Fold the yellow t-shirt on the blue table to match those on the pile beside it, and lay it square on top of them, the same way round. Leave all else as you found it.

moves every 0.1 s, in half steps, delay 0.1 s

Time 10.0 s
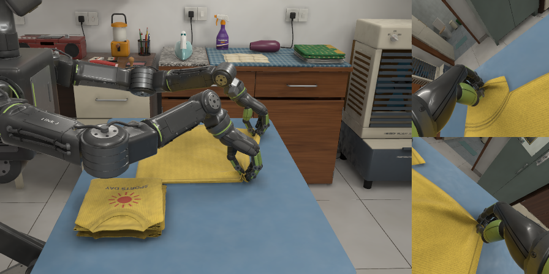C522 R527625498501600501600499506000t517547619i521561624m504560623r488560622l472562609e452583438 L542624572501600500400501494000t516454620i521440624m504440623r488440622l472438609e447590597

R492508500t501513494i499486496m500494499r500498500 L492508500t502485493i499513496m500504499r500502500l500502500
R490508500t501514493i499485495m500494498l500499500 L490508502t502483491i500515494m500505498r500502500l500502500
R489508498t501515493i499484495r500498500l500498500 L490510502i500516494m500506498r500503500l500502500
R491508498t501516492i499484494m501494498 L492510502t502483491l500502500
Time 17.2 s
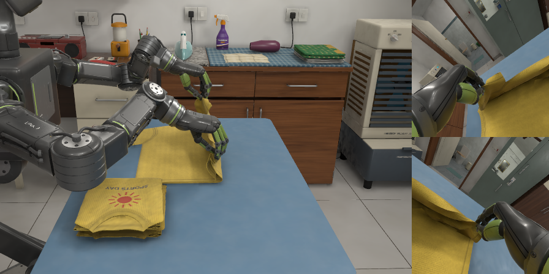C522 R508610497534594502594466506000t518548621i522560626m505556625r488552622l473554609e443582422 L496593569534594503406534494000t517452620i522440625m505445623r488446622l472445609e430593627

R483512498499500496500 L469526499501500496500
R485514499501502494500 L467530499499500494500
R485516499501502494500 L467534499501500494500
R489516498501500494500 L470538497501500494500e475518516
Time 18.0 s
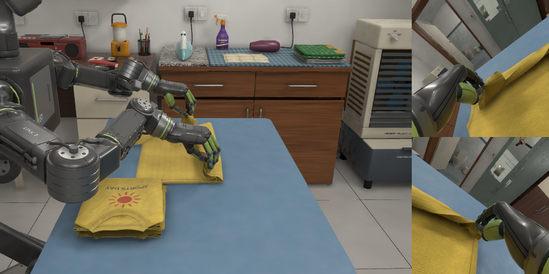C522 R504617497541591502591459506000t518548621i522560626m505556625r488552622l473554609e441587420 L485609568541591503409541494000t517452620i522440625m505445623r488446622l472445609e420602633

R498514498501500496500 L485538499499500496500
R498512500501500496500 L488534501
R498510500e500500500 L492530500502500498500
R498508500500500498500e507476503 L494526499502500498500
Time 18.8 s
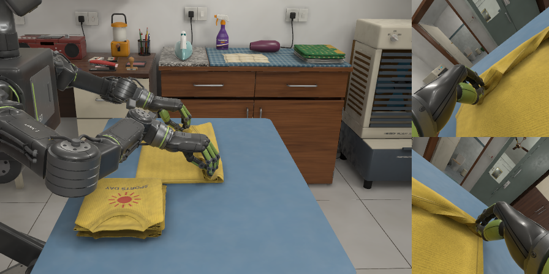C522 R504622497544590502590456506000t518548621i522560626m505556625r488552622l473554609e441584419 L482621568544590503411545494000t517452620i522440625m505445623r488446622l472445609e413609635

hold
L498498500
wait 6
R500494500 L502488500
R500492500500500502500 L504478499498500502500
R500488500501500504500 L508472500499500504500
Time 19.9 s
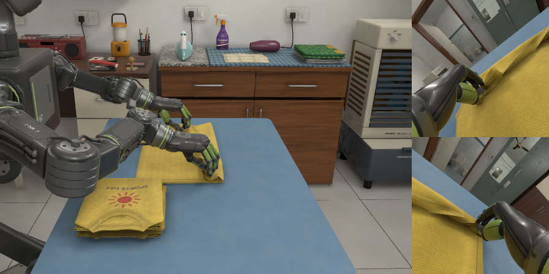C522 R504622496544590502590456506000t518548621i522560626m505556625r488552622l473554609e441584419 L482620568544590503411544494000t517452620i522440625m505445623r488446622l472445609e413609635

R500486500499500504500 L513466501499500504500
R502482500499500506500 L515462501499500506500
R502482500499500506500 L516458500501500506500e527472494
R504480501499500506500 L520454499501500506500
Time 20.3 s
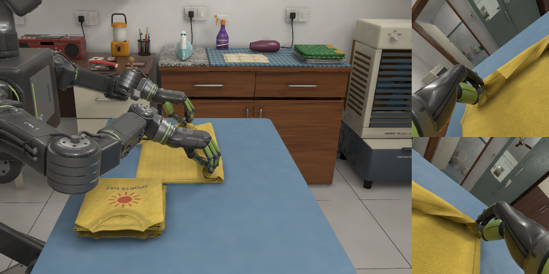C522 R504619497540591502591460506000t518548621i522560626m505556625r488552622l473554609e441582419 L485614568541591503409541494000t517452620i522440625m505445623r488446622l472445609e417605633

R506480501499500506500 L523454501500500508500
R508480500500500508500 L527454502500500508500
R508478500500500508500 L529452502500500508500
R509474502500500508500 L531450501500500508500
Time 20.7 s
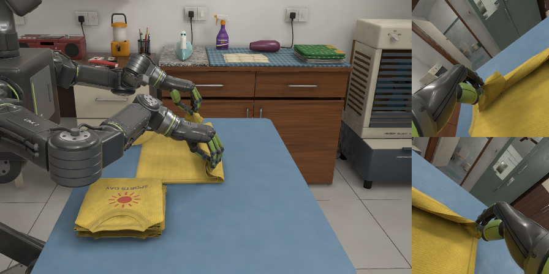C522 R506615497535594502593465506000t518548621i522560626m505556625r488552622l473554609e442579420 L490604569535594503407535494000t517452620i522440625m505445623r488446622l472445609e424599631

R513470501500500508500 L535446500500500508500
R516470500500500508500 L539444501500500508500
R518470500500500508500 L544444502499500506500
R521472501500500508500 L544452502499500506500
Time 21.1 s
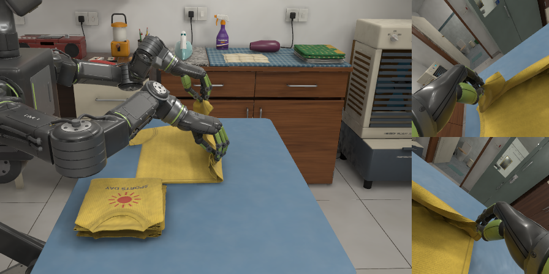C522 R509610497529596501595471506000t518548621i522560626m505556625r488552622l473554609e444575422 L498593569529596503404529494000t517452620i522440625m505445623r488446622l472445609e431592626

R521476503500500508500 L542460503500500508500
R521484501500500508500 L540472503500500508500
R521492501499500506500 L535484502499500506500
R521498501499500504500 L529494502499500504500
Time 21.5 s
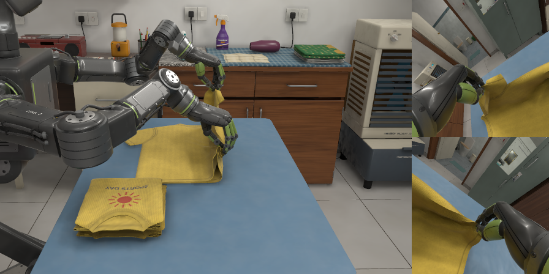C522 R514606497523597501597477506000t518548621i522560626m505556625r488552622l473554609e446572425 L507585570522597502403522494000t517452620i522440625m505445623r488446622l472445609e437586620

R521504501499500504500 L527502502
R519512502 L523508501500500502500
R516516500500500502500 L519510502
R516516500500500502500 L516512500500500502500e503498495
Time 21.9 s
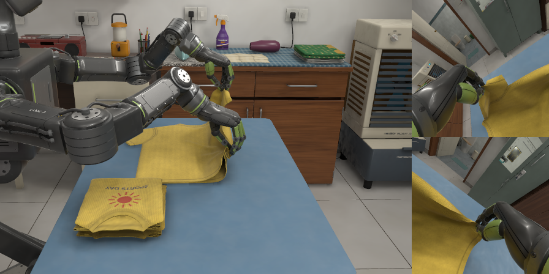C522 R518607497519598501598481506000t518548621i522560626m505556625r488552622l473554609e448572428 L514586570519598502402519494000t517452620i522440625m505445623r488446622l472445609e439584617

R515516501500500502500 L515514501498500502500e503500495
R513516501500500502500 L511514502498500502500e503502495
R508514500500500502500 L508514500
R504506499 L504506499
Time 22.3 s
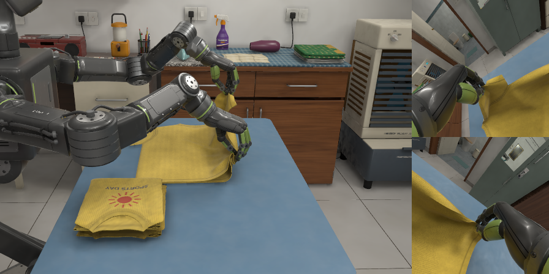C522 R522611498517599501598483506000t518548621i522560626m505556625r488552622l473554609e449574430 L517589570517599501402517494000t517452620i522440625m505445623r488446622l472445609e440585616

hold
hold
hold
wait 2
R496498499 L492498500
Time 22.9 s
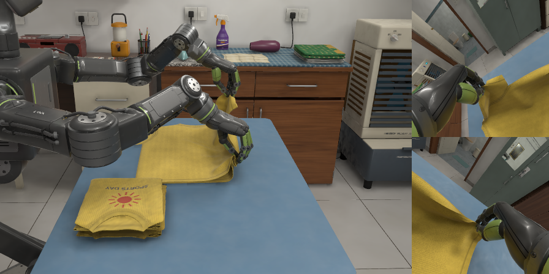C522 R522612498517599501598483506000t518548621i522560626m505556625r488552622l473554609e449574430 L518590570517599501402517494000t517452620i522440625m505445623r488446622l472445609e440585616

R490498500500500498500 L484500500500500498500
R485498499499500494500 L479500499501500496500
R483498498501500494500 L475502500501500494500
R483500498501500494500 L471504498501500494500
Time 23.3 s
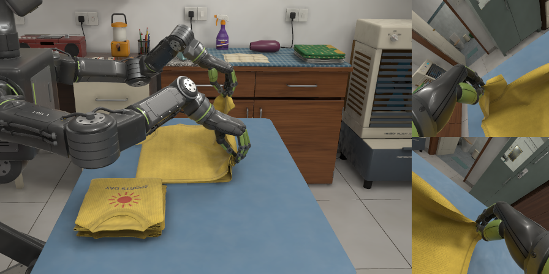C522 R521612497519598501598481506000t518548621i522560626m505556625r488552622l473554609e448574429 L515591570519598502402519494000t517452620i522440625m505445623r488446622l472445609e439586617

R482500500501500494500 L469506499500500492500
R479502499500500492500 L467510499500500492500
R479504499500500490500 L463516498500500492500
R479508499500500490500 L461526499500500492500
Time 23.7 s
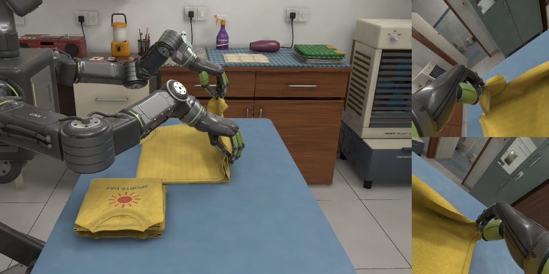C522 R517613497525597501597475506000t518548621i522560626m505556625r488552622l473554609e447575426 L509593570525597502403525494000t517452620i522440625m505445623r488446622l472445609e435590622

R479512497500500490500 L458534497500500490500
R477514497502500489500 L456540498500500490500
R477516499502500489500 L454544498500500490500
R477516499500500490500 L454546496500500490500
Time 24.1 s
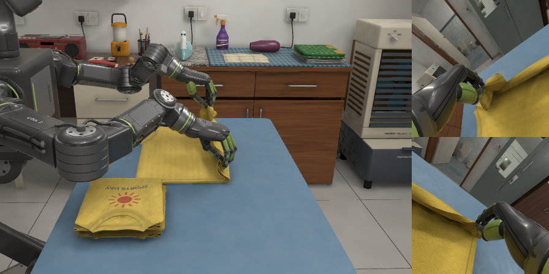C522 R513616497533595502594467506000t518548621i522560626m505556625r488552622l473554609e444578423 L500601569533594502406533494000t517452620i522440625m505445623r488446622l472445609e429596627

R477514499500500490500 L454544496502500489500
R479514499502500489500 L454542498502500489500e464522523
R479514497502500489500 L456540498500500490500
R479512497500500490500 L458538497500500490500
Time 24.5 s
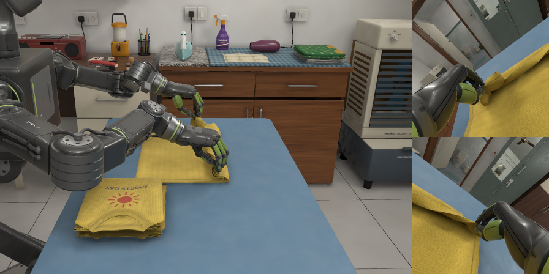C522 R509619497540592502591460506000t518548621i522560626m505556625r488552622l473554609e443582421 L491611569541591503409541494000t517452620i522440625m505445623r488446622l472445609e421603632

R480510503500500490500e497500495 L460534497502500491500
R482508510502500491500e512444508 L465526498500500492500
R484506504500500492500e519390520 L469522499501500494500
R485504497e515380529 L473518500501500496500
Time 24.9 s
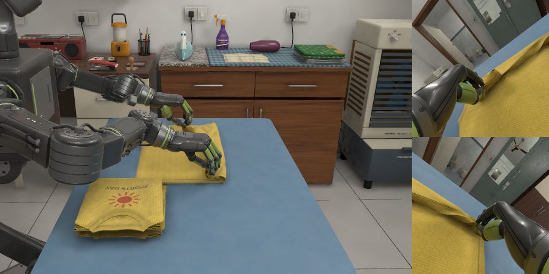C522 R505622498547588503588453506000t518548621i522560626m505556625r488552622l473554609e443579420 L483618568547588503412547494000t517452620i522440625m505445623r488446622l472445609e414608635

R488502494501502496500e511386540 L477512499501500496500
R488508494e509404547 L479514499500500498500
R494498493500502498500e504420546 L485504499500500498500
R497500495e503454532
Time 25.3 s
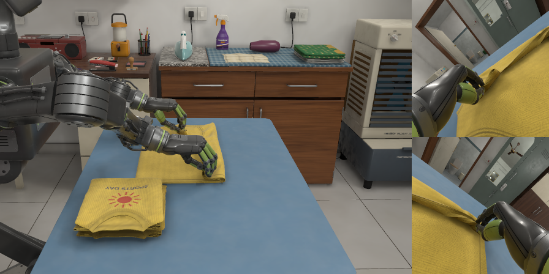C522 R503622497549587503587450505000t518548621i522560626m505556625r488552622l473554609e445555429 L479621568549587503413549494000t517452620i522440625m505445623r488446622l472445609e410610636

R497500497e501482512 L496500499
hold
hold
L498496500500500498500
hold
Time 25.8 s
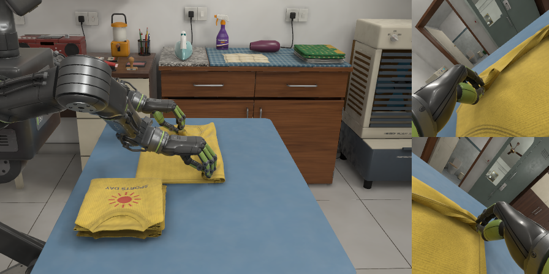C522 R503623496549587503587451505000t518548621i522560626m505556625r488552622l473554609e445548433 L478621568549587503413549494000t517452620i522440625m505445623r488446622l472445609e410610636

L498498498
hold
hold
hold
R500492500500500502500 L504484501500500502500
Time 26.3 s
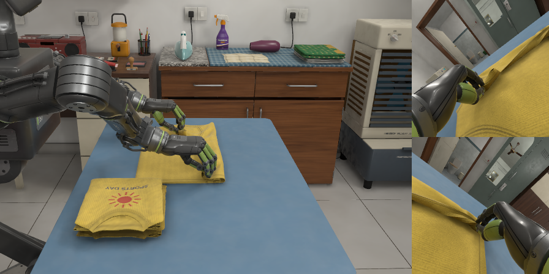C522 R503623496549587503587451505000t518548621i522560626m505556625r488552622l473554609e445548433 L478621568550587503413550494000t517452620i522440625m505445623r488446622l472445609e409610636

R502484500499500504500e493498489 L513470501501500504500
R506478501499500506500e491498486 L518458500499500506500
R508478500500500508500e491496488 L522452499500500508500
R510474500500500510500e491494490 L529446502500500510500
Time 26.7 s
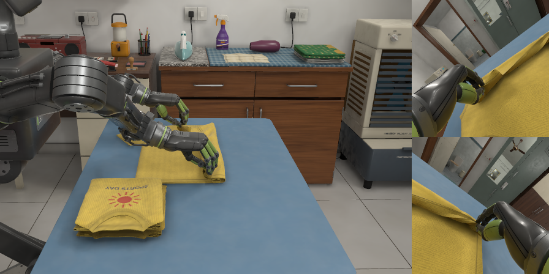C522 R504620496546589502589454505000t518548621i522560626m505556625r488552622l473554609e444548431 L481615568546589503412546494000t517452620i522440625m505445623r488446622l472445609e413608635

R510474500498500511500e492490492 L533446501501500512500
R515476501498500511500e493490495 L537446500499500513500
R516476500501500512500e493490497 L541446501498500511500
R519476502501498512500 L546446504500500510500
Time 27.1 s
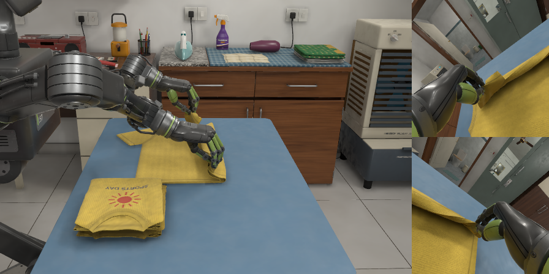C522 R507615497538592501592462505000t518548621i522560626m505556625r488552622l473554609e443546429 L489604568538592502408538494000t517452620i522440625m505445623r488446622l472445609e422601632

R523478503500498510500 L552448502500500510500
R525480502498500511500 L556452502498500511500
R527482502498500511500 L556458503498500511500
R527486502500500510500 L552468504500500508500
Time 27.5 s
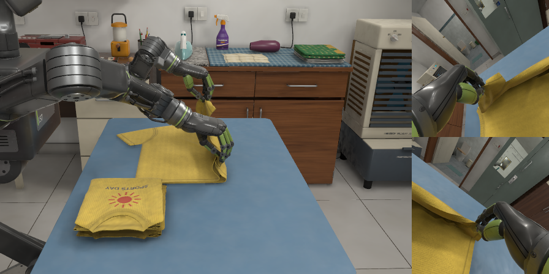C522 R512611497530595501595470506000t518548621i522560626m505556625r488552622l473554609e442543431 L500594569530596502405530494000t517452620i522440625m505445623r488446622l472445609e430594626

R525492500500500508500e508506508 L548480501499500506500
R523496501499500506500e512516506 L541492501499500506500
R521502501501500504500e512518506 L535498502501500504500
R519506502501500504500e510514508 L529504502500500502500
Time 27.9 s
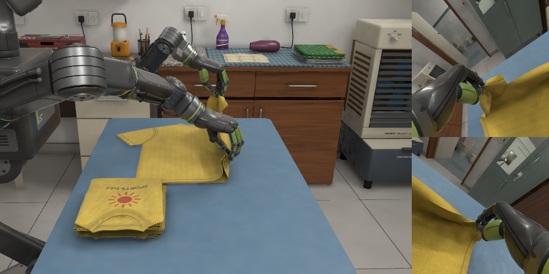C522 R518610497524597501597476506000t518548621i522560626m505556625r488552622l473554609e443543433 L510591570523597501403523494000t517452620i522440625m505445623r488446622l472445609e436589621

R517508502 L527506500500500502500
R515508501500500502500 L521508501500500502500
R512510499500500502500 L517510502
R508510500498500502500 L513512501500500502500
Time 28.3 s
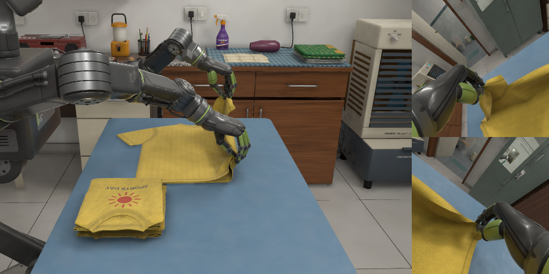C522 R522612497522598501597478506000t518548621i522560626m505556625r488552622l473554609e445546435 L516592570522598502403522494000t517452620i522440625m505445623r488446622l472445609e438589618

R506508501 L508512500
R500504500 L498506498500500498500
R496500499502500498500 L485502499499500496500
R489498498501500496500 L477500499499500496500
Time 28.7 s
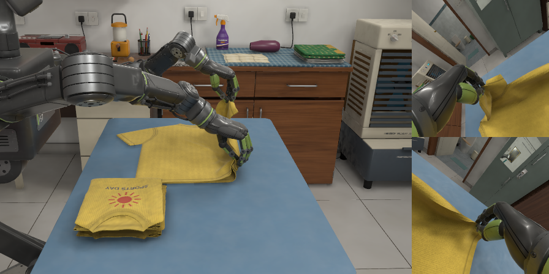C522 R523614498521598501598479506000t518548621i522560626m505556625r488552622l473554609e446547436 L517595570521598502403522494000t517452620i522440625m505445623r488446622l472445609e438590617

R487500499501500494500 L475502498499500496500
R487502499501500494500 L471504498501500494500e488504517
R487502499501500494500 L469508499501500494500
R485502497501500494500 L465512500501500494500
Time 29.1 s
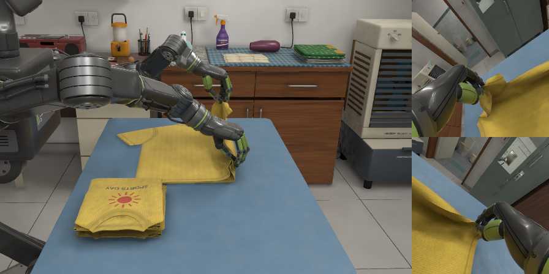C522 R521615497525597501597475506000t518548621i522560626m505556625r488552622l473554609e446548434 L512596570525597502403525494000t517452620i522440625m505445623r488446622l472445609e435591621

R483504498500500492500 L463514498500500492500
R483506498500502490500 L460520497500500492500
R481508498500502490500 L458528497500500490500
R482508500500500490500 L457536500500500490500
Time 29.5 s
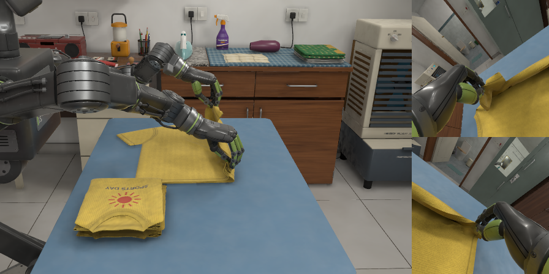C522 R518616497531595501595469506000t518548621i522560626m505556625r488552622l473554609e445549432 L504600569531595502405532494000t517452620i522440625m505445623r488446622l472445609e431595625

R484508500502500489500 L456538498502500489500
R483510498501500487500 L460538497502500489500
R485510497499500488500 L463538498500500490500
R485510499500500490500 L465538498500500490500
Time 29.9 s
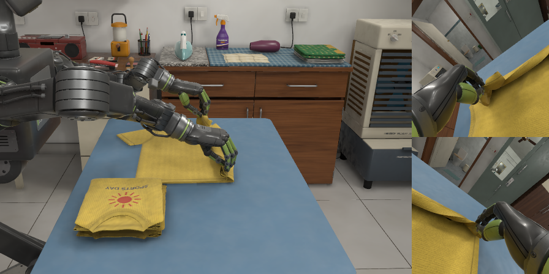C522 R514619497539592502592461506000t518548621i522560626m505556625r488552622l473554609e445552430 L496609569539592502408540494000t517452620i522440625m505445623r488446622l472445609e423602630

R487508499502500489500 L469536497500500490500
R487508499502500489500 L473532498500500492500
R489506498500500492500 L475526498503500493500
R489506498501500494500 L479522499501500494500
